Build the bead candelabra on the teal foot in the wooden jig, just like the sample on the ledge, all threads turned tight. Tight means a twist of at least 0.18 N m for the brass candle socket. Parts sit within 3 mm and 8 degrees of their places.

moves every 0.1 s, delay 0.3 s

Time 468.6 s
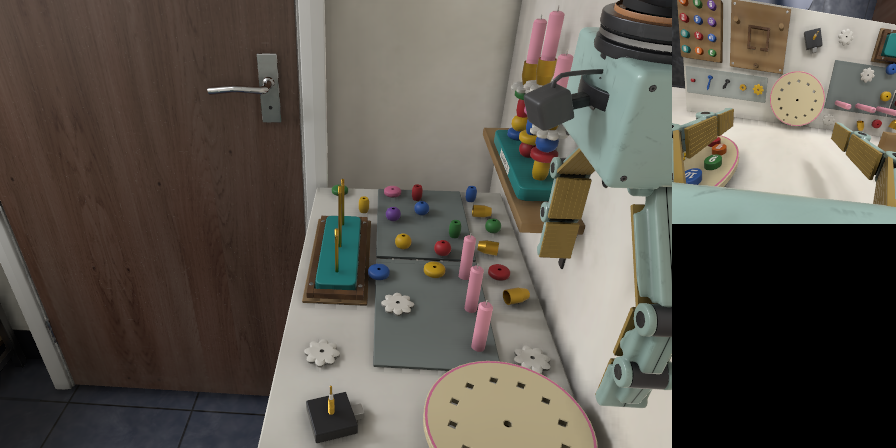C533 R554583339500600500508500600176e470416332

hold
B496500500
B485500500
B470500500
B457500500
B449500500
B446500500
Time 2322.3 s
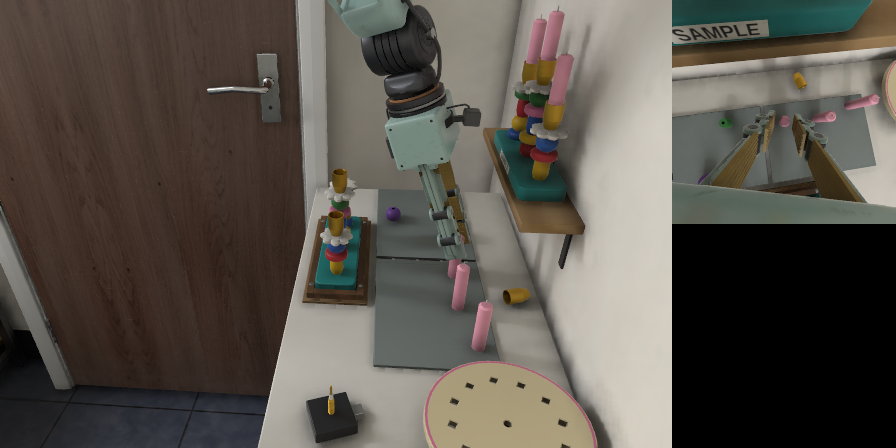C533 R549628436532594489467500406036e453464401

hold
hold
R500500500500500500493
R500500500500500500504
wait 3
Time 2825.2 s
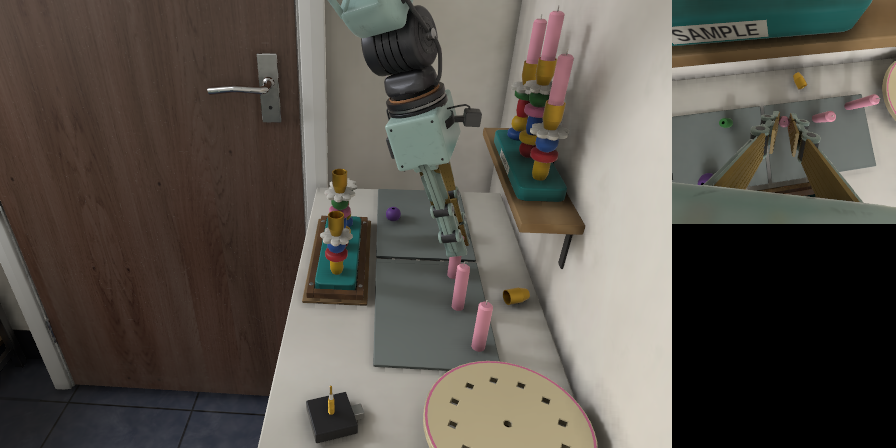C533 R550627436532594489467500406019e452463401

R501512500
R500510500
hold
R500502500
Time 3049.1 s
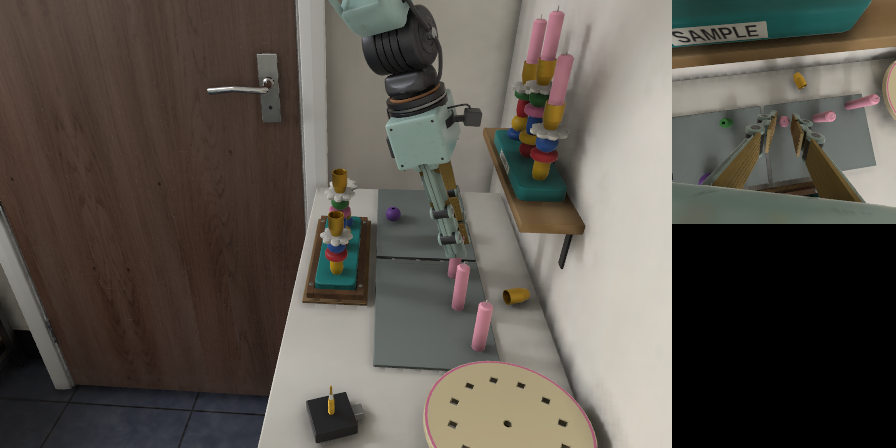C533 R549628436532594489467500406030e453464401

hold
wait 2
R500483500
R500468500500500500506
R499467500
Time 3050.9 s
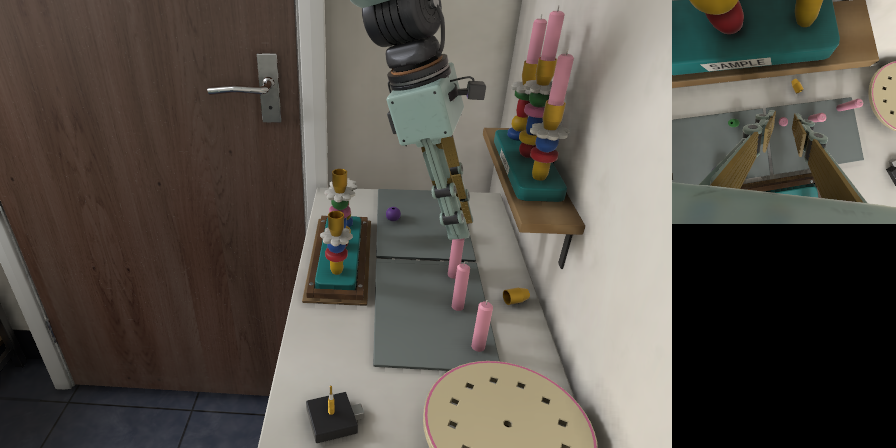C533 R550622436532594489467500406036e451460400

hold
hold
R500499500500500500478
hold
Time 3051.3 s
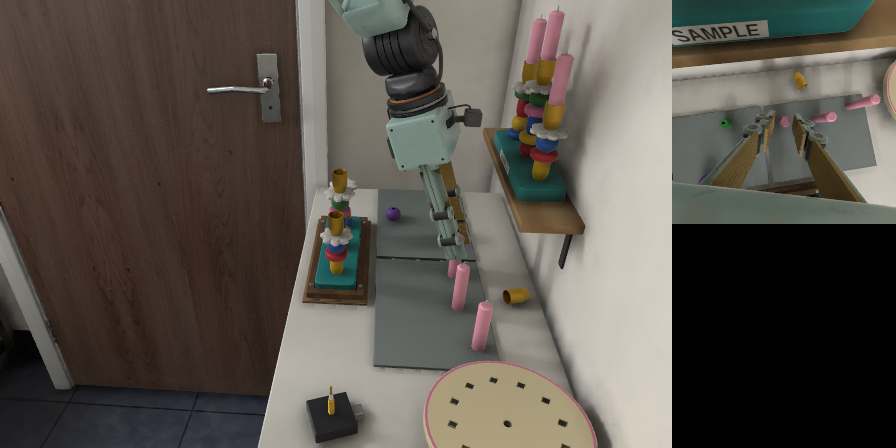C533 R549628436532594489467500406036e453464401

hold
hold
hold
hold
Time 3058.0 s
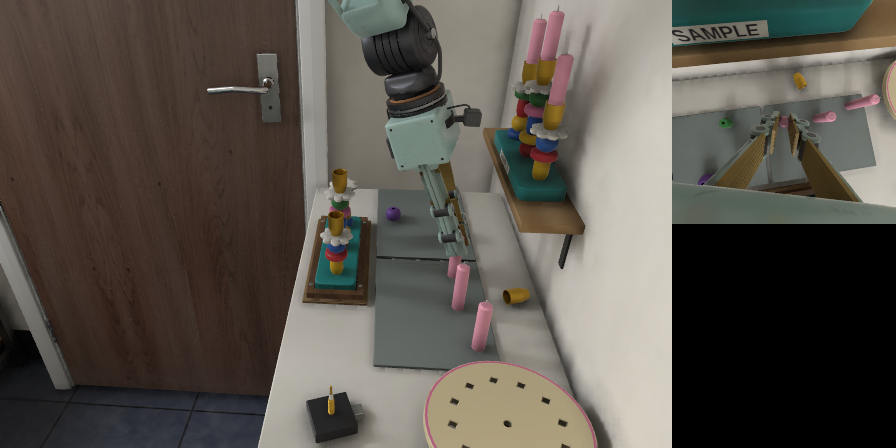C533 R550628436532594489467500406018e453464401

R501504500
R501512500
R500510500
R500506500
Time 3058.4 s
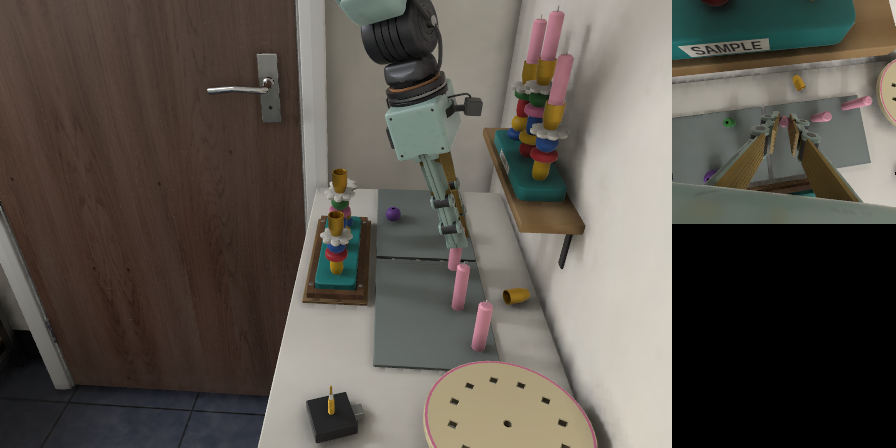C533 R549625436532594489467500406018e452462401

hold
hold
hold
hold
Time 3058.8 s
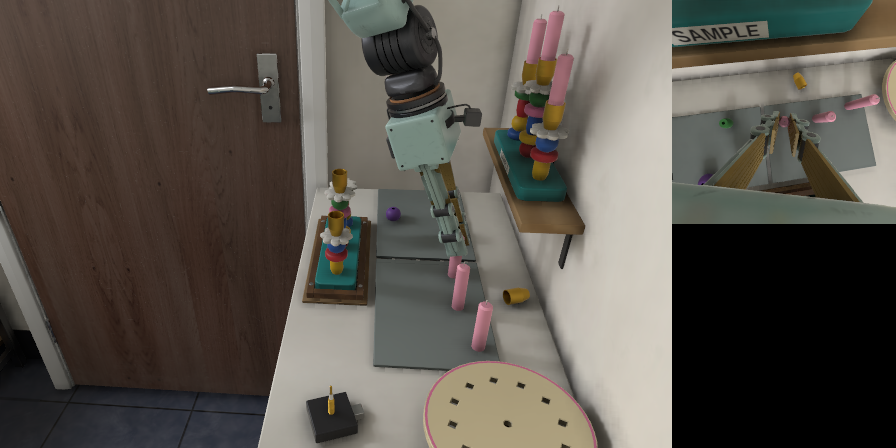C533 R550628436532594489467500406018e453464401

R500500500500500500511
hold
hold
hold
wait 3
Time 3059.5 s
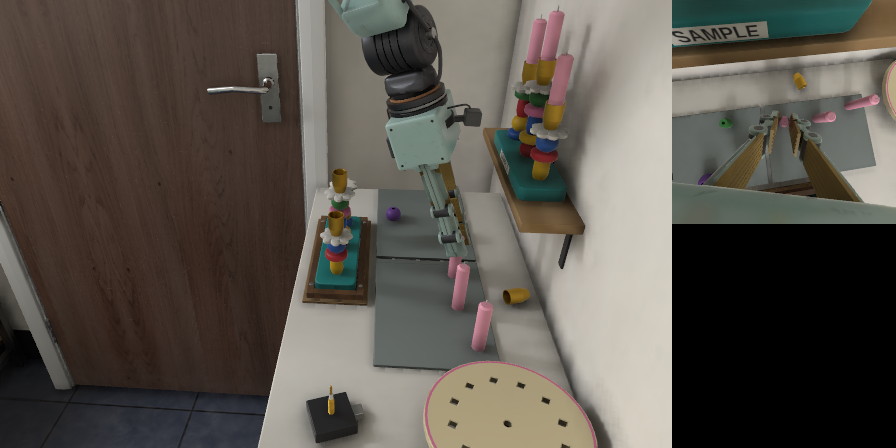C533 R550628436532594489467500406030e453464401

hold
R500483500
R500468500500500500506
R499467500
R500481500
R500493500
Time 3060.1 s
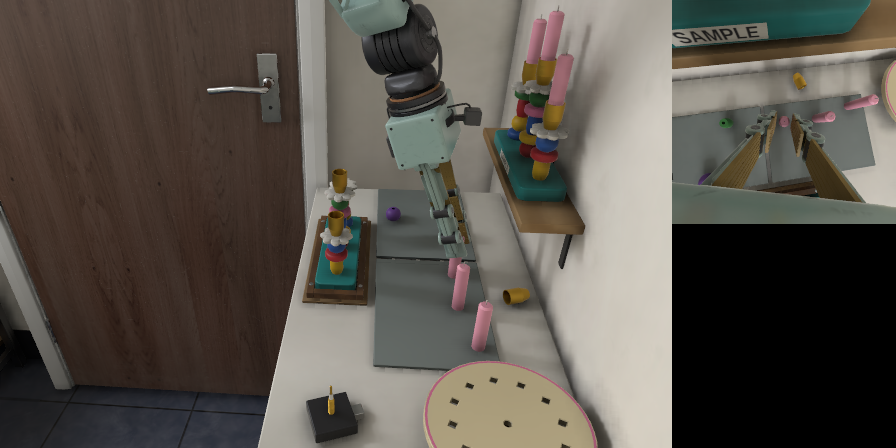C533 R550624436533594489467500406030e451460400

hold
hold
hold
hold
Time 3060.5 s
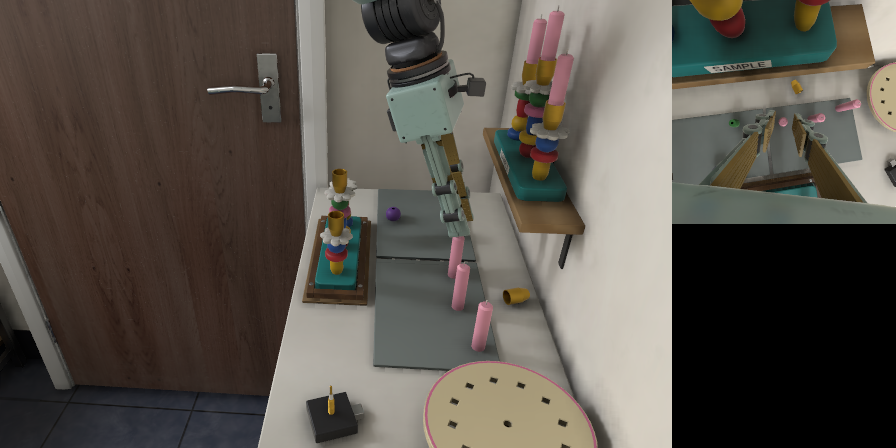C533 R549616436532594489467500406036e449456399

hold
R501515500
R501530500
R501533500
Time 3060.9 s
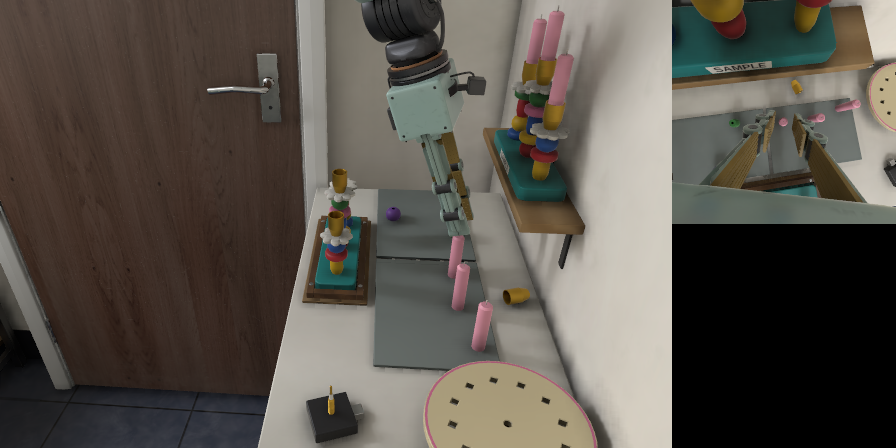C533 R549616436532594489467500406036e449456399

R499523499
R499510500
hold
hold
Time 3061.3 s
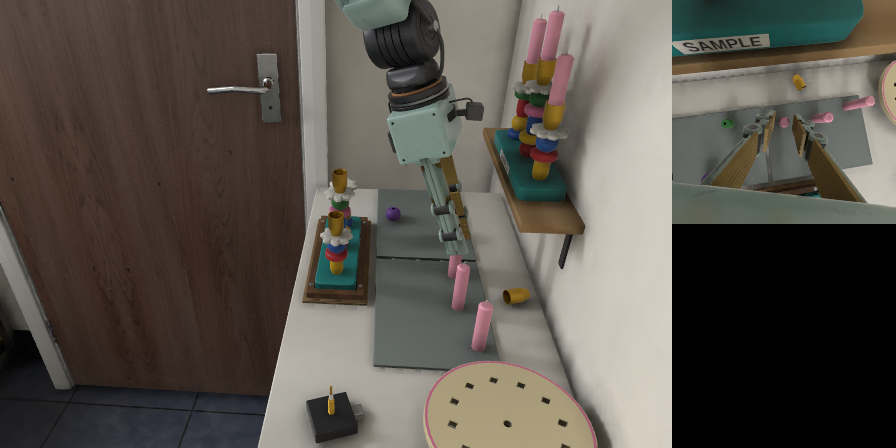C533 R550627436532594488467500406036e453463401

R500499500500500500478
hold
hold
hold
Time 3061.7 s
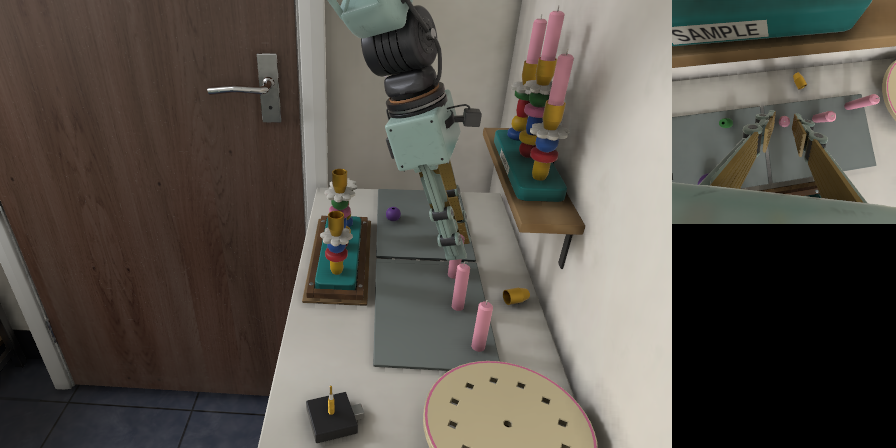C533 R550628436532594488467500406035e453464401

hold
hold
R500500500500500500493
R500500500500500500504
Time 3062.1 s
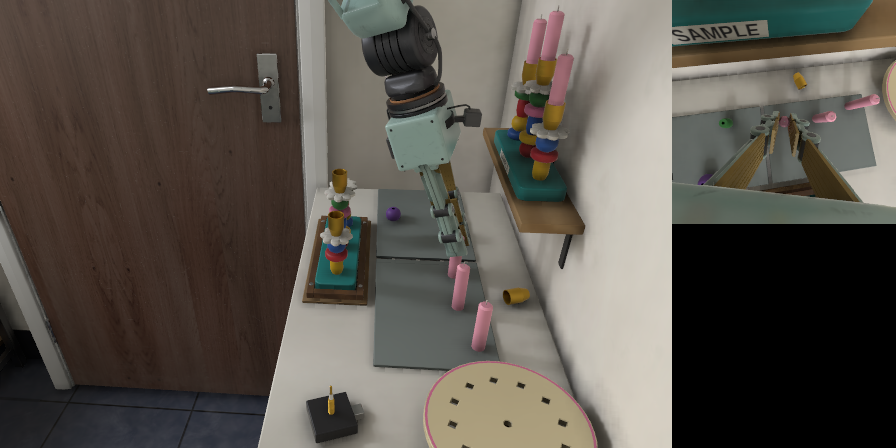C533 R550628436532594488467500406018e453464401

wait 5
R500491500
R500484500
R499490500
R500504500
R501512500
R501510500
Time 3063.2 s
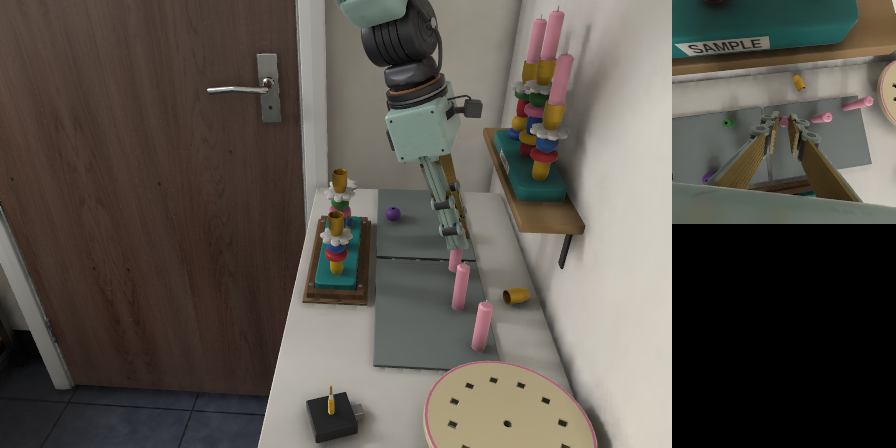C533 R549624436532594489467500406018e451461401

R500506500
hold
hold
hold
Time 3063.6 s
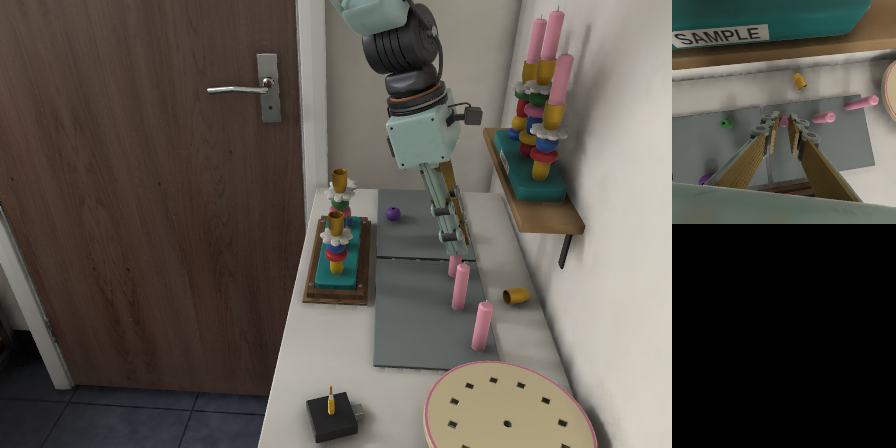C533 R550628436532594488466500406018e453464401

R500501500500500500511
hold
hold
hold
hold
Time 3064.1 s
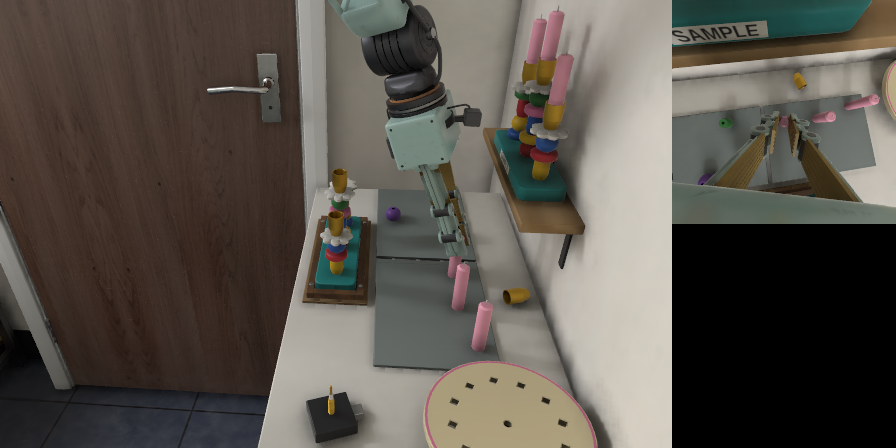C533 R550628436532594489467500406021e453464401

hold
R500483500
R500467500500500500506
R499466500
R500480500500500501500
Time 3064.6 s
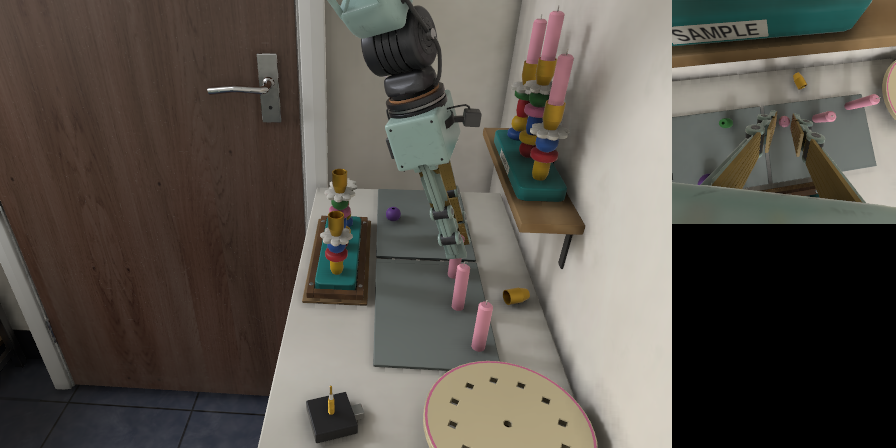C533 R549628436532594488467500406030e452462401

R501493500
hold
hold
R500501500
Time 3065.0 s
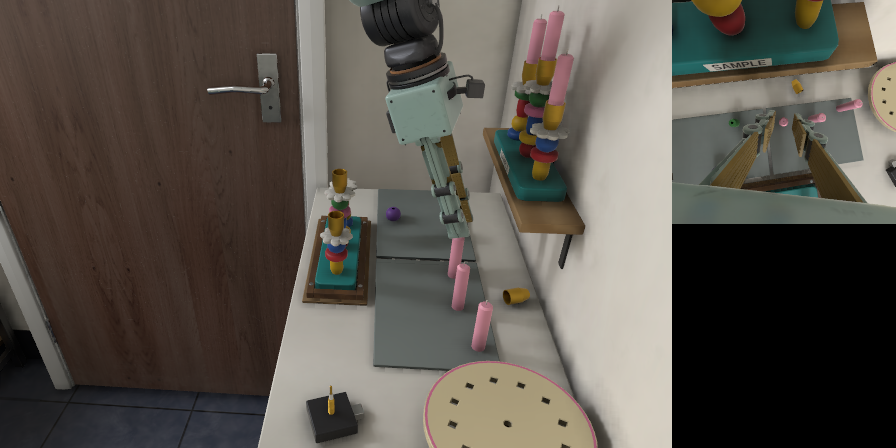C533 R549616436532594489467500406036e449456399

hold
hold
R500515500
R500530500
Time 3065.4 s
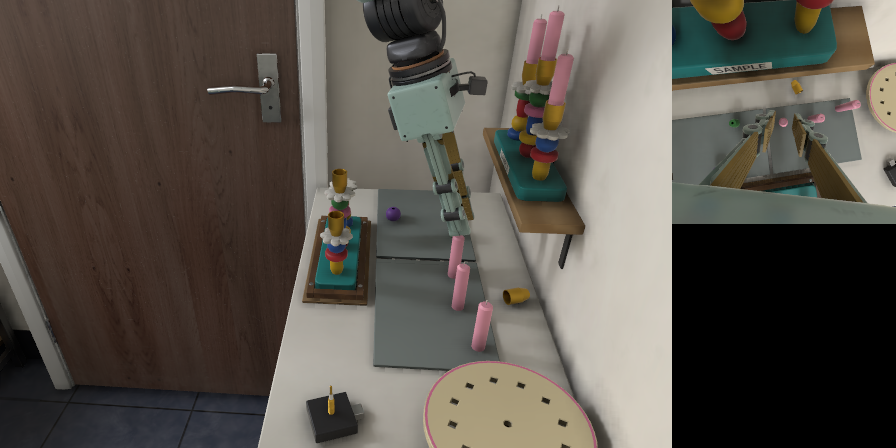C533 R550616436532594489467500406036e449457399

R501533500
R500522499
R499509500
hold
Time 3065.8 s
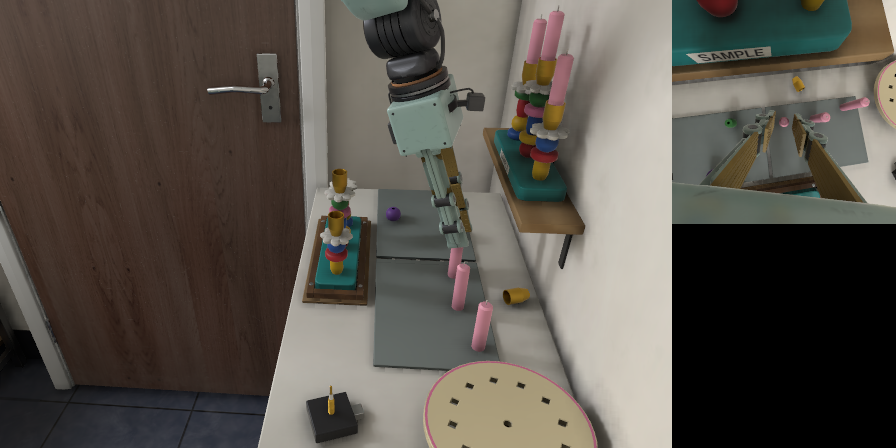C533 R550626436532594488466499406036e452463401

R500501500
R500500500500500500478
hold
hold
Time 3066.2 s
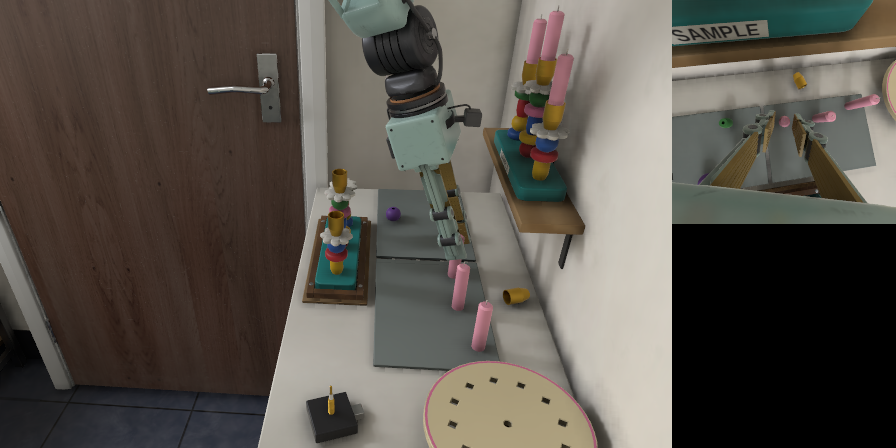C533 R550628436532594489467500406036e453464401

hold
hold
hold
R500500500500500500493
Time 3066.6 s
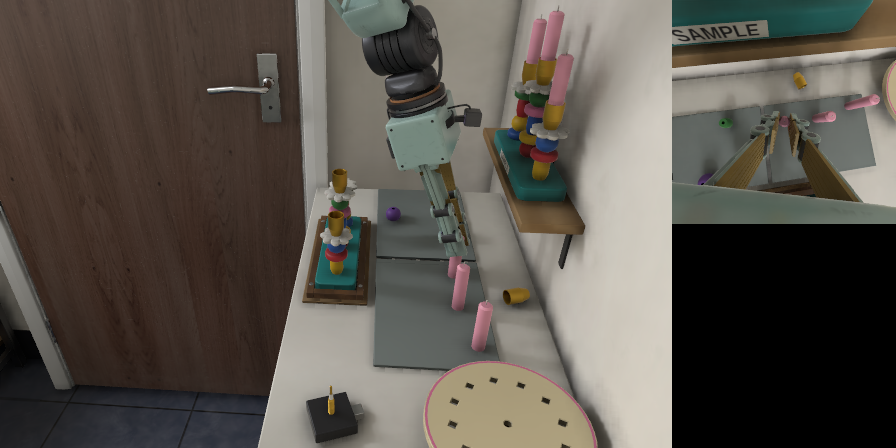C533 R550628436532594488467500406018e453464401

R500500500500500500504
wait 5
R500491500
R500484500
R499490500
R500504500
R501512500
R500510500
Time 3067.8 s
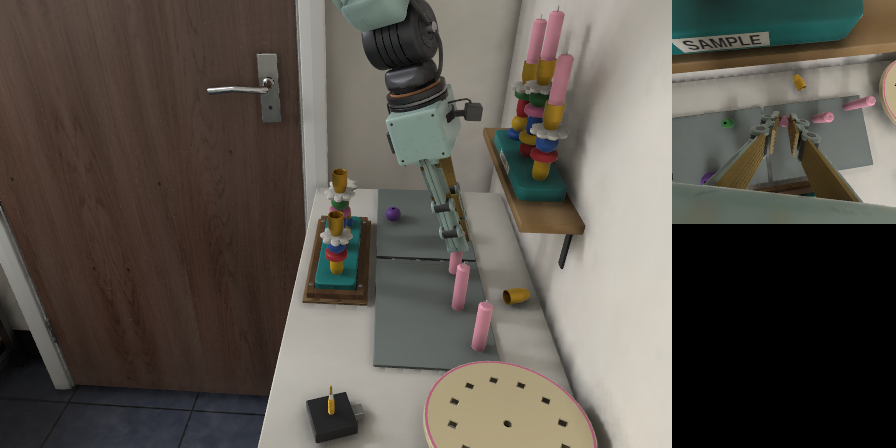C533 R549624436532594489467500406018e452461400

R500506500
R500502500
hold
hold
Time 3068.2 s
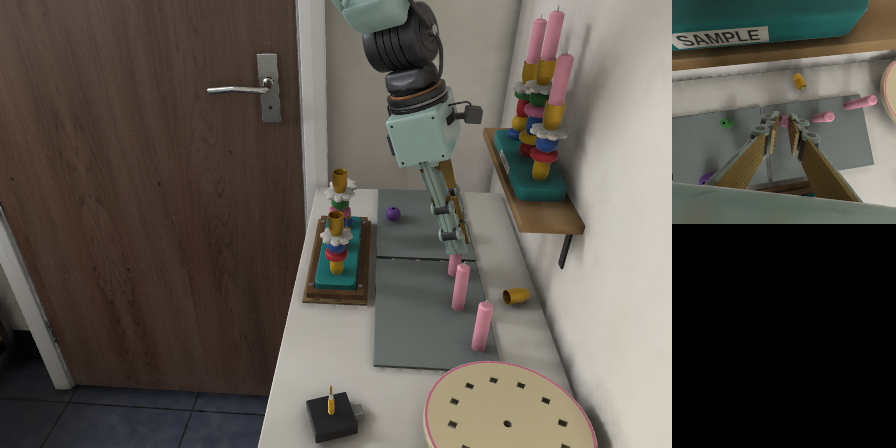C533 R550628436532594488467500406018e453464401

R500500500500500500511
R500500500
hold
hold
hold
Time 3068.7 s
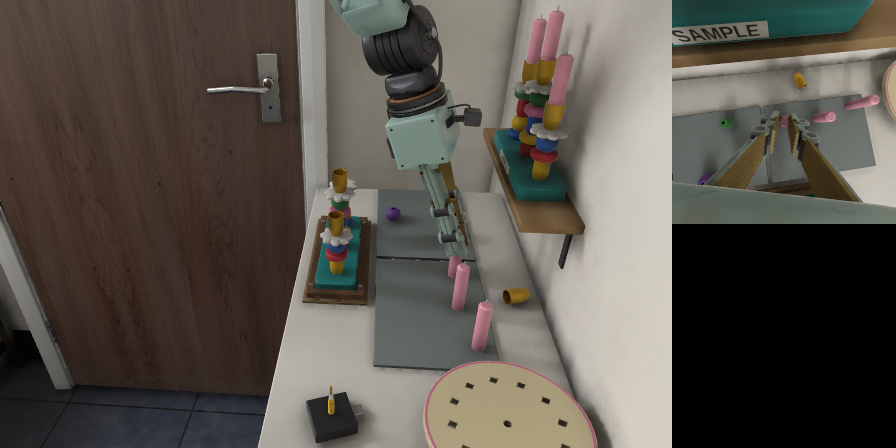C533 R550628436532594489467500406019e453464401

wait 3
R500483500
R500468500500500500506
R499466500
R500480500
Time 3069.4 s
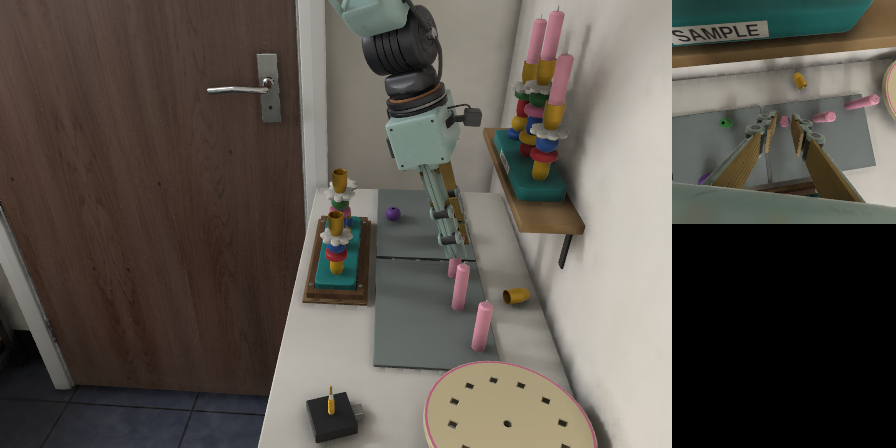C533 R549628436532594488467500406030e452462401

R500493500
hold
hold
hold
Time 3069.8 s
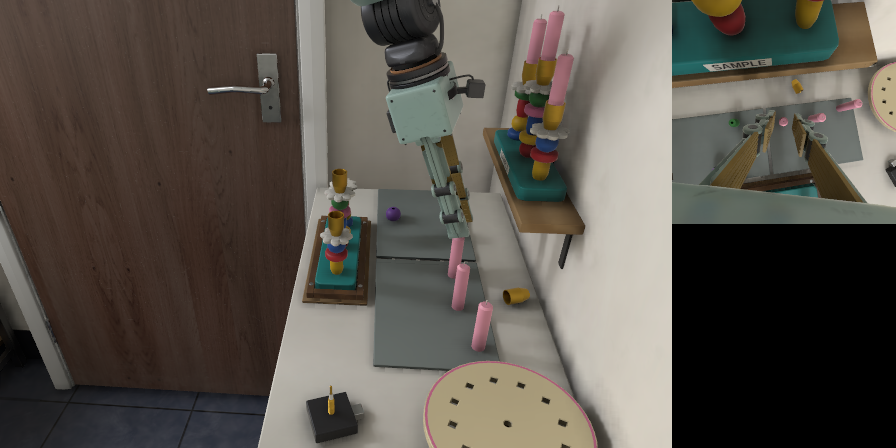C533 R549616436532594489467500406036e449456399

hold
hold
R501515500
R501530500
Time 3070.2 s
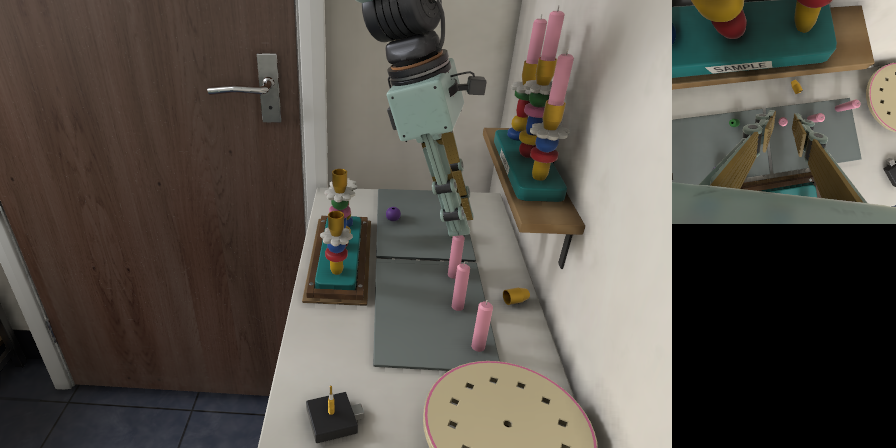C533 R549616436532594489467500406036e449457399

R501533500
R499522499
R499510500
R500505500
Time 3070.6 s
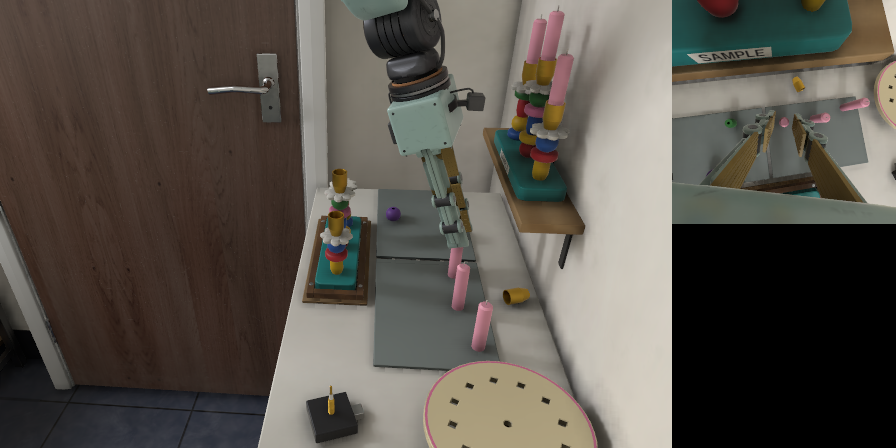C533 R550626436532594488467499406036e452463401

hold
R500499500500500500478
R500500500
hold
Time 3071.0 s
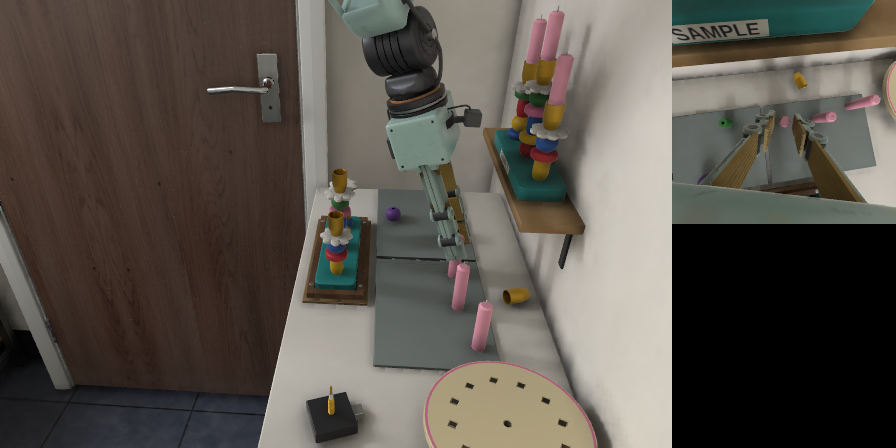C533 R550628436532594488467500406036e453464401

hold
hold
hold
R500500500500500500493
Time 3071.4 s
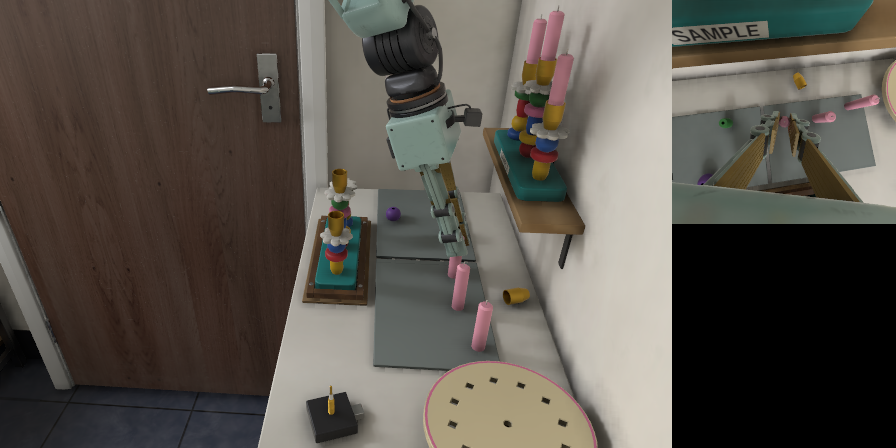C533 R550628436532594488467500406018e453464401

R500500500500500500504
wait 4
R500491500
R500484500
R499490500
R500504500
R501512500500500500500
R501510500
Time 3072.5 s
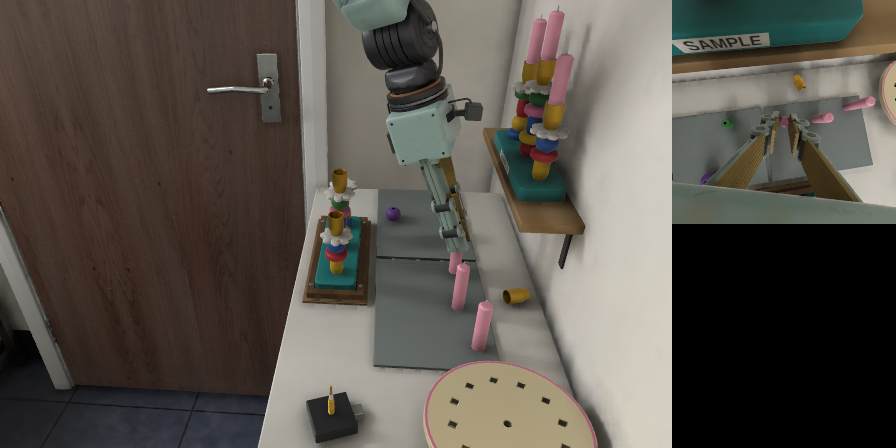C533 R549624436532594489467500406018e451461400

R500506500
hold
hold
R500500500
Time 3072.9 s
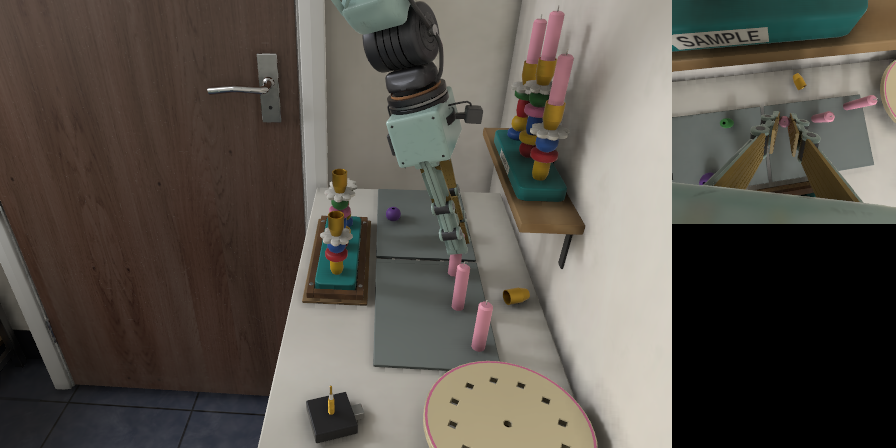C533 R550628436532594488467500406018e453464401

R500501500500500500511
hold
R500500500
hold
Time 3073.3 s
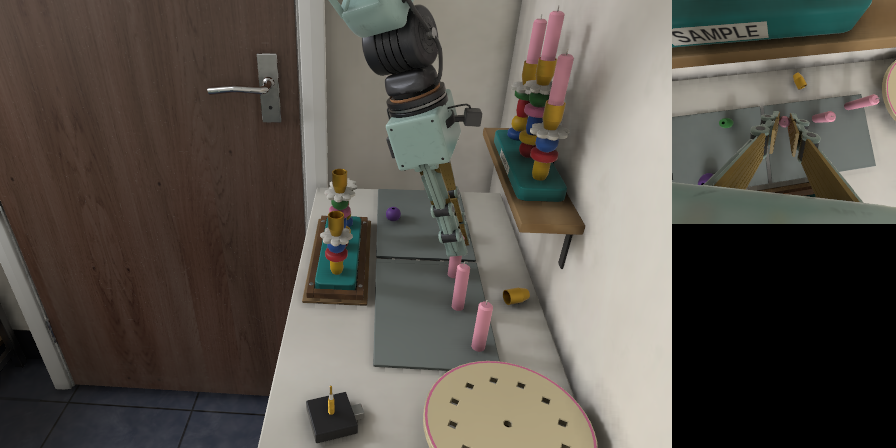C533 R550628436532594489467500406018e453464401

hold
hold
R500483500
R500468500500500500506
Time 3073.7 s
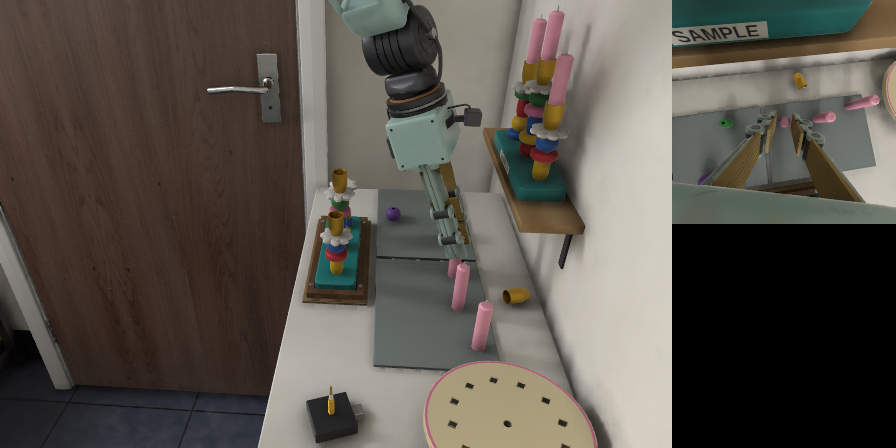C533 R550628436532594489467500406030e453464401

R499466500
R500480501
R500493500
hold
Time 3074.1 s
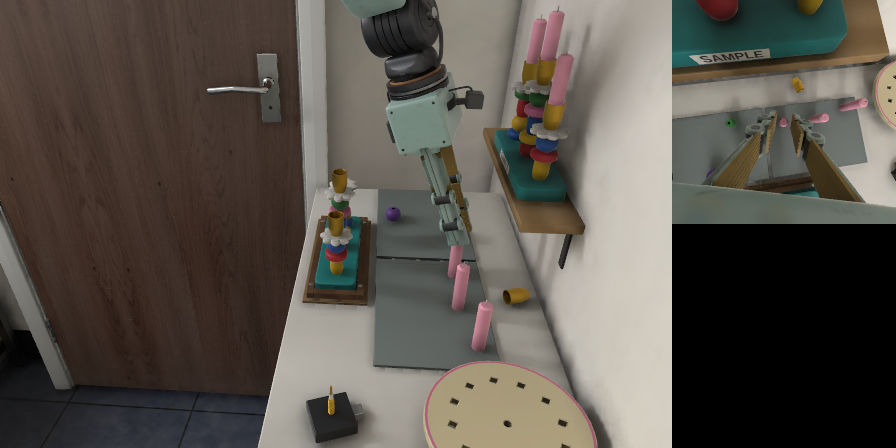C533 R549618436533594489467501406033e449457399

hold
hold
hold
hold
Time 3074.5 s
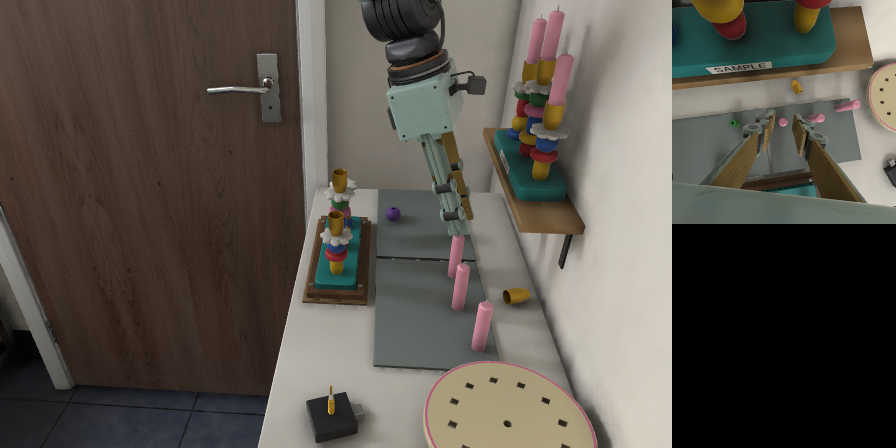C533 R549616436532594489467500406036e449456399

R500516500
R500530500
R501533500
R500522500
R500510501
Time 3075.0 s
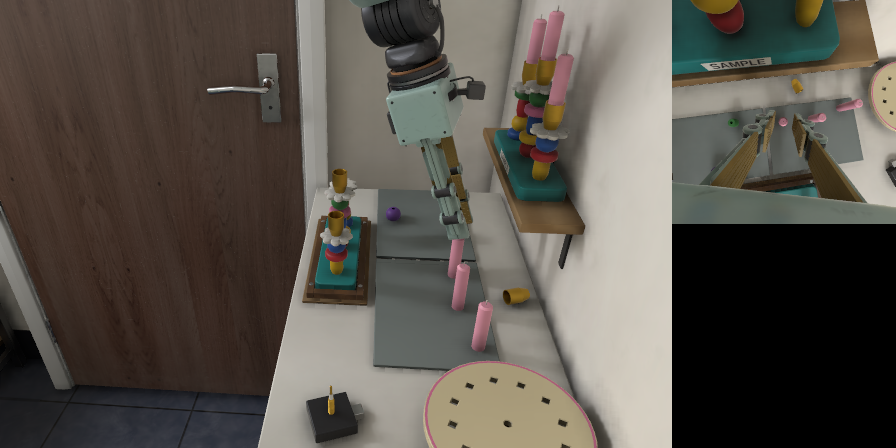C533 R550622436532594489467500406036e451460400

hold
hold
R500499499500500500478
hold
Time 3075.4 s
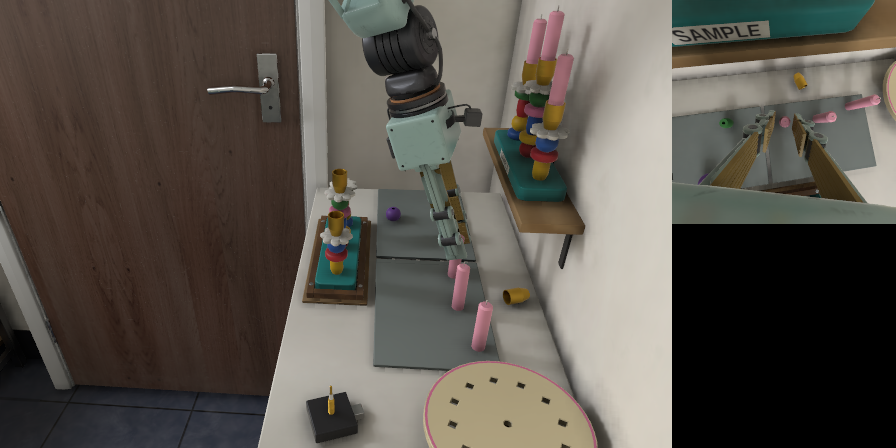C533 R550628436532594488467500406036e453464401

R500500500
hold
hold
hold
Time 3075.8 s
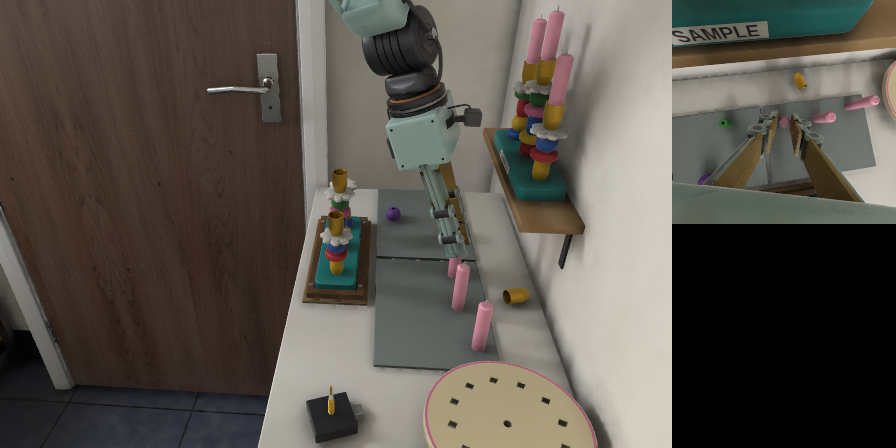C533 R550628436532594489467500406019e453464401

R500500500500500500493
R500500500500500500504
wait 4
R500491500
R500484500
R499490500
R501504500
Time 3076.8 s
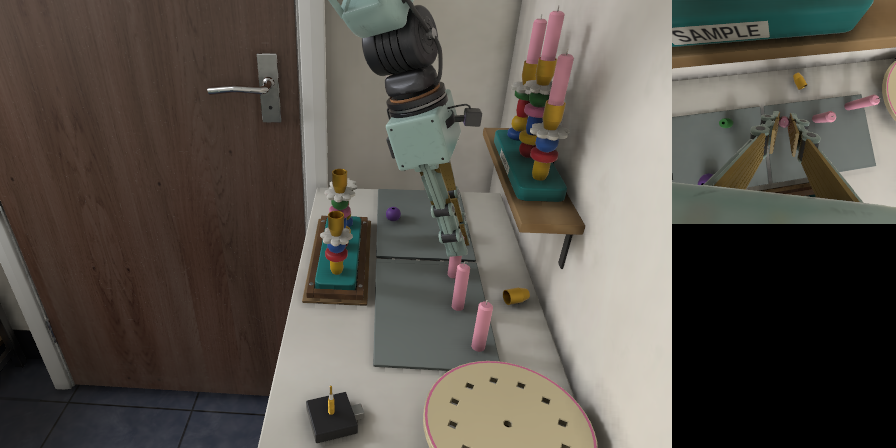C533 R550627436532594488467500406018e452463401

R501512500
R500510500
R500506500
hold
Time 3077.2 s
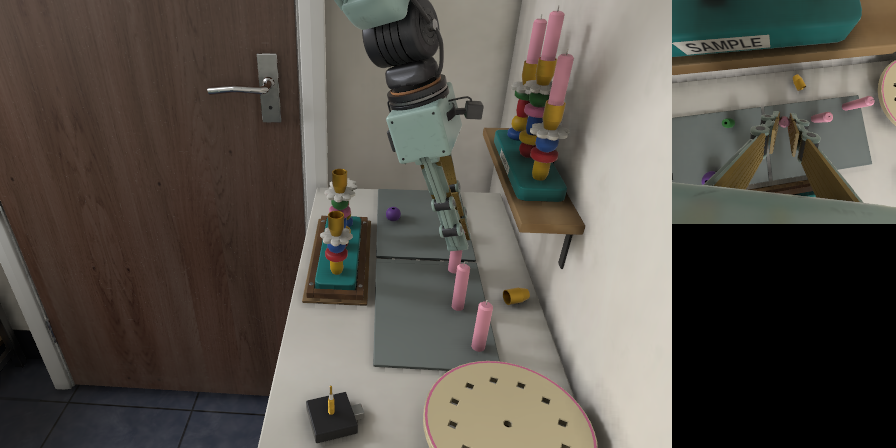C533 R550626436532594488467499406018e452463401

hold
hold
hold
R500500500500500500511
hold
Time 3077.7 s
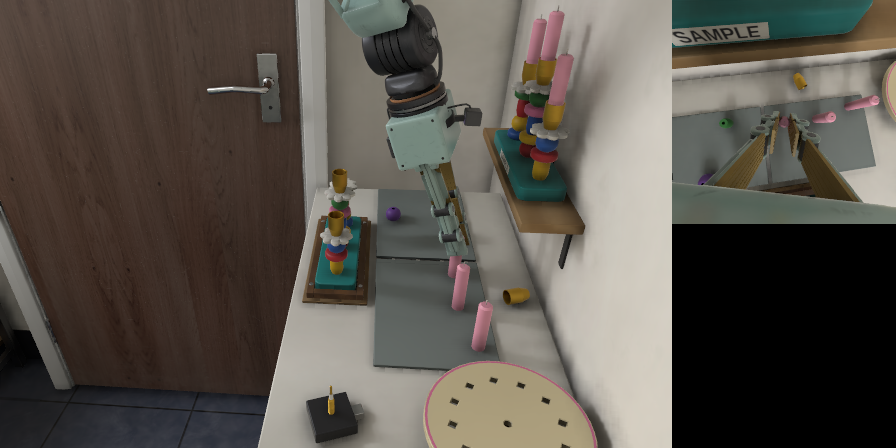C533 R550628436532594488467500406018e453464401

hold
hold
hold
hold
hold
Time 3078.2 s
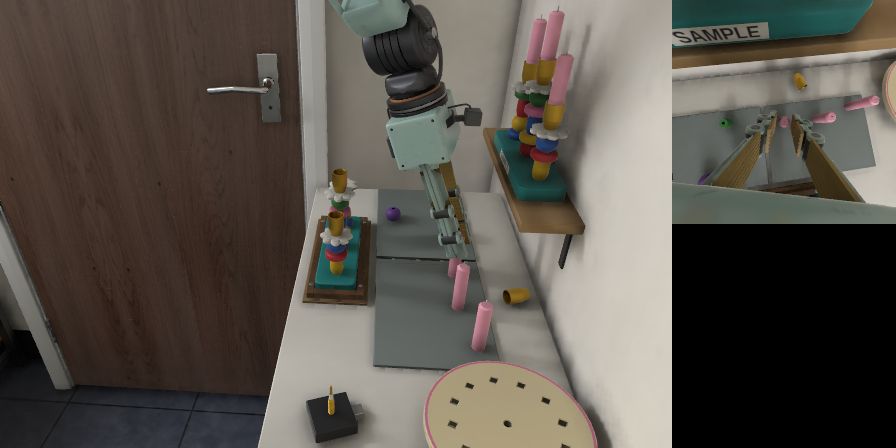C533 R550628436532594488467500406030e453464401

hold
R500483500
R500468500500500500506
R499467500
R500481500
R500493500
hold
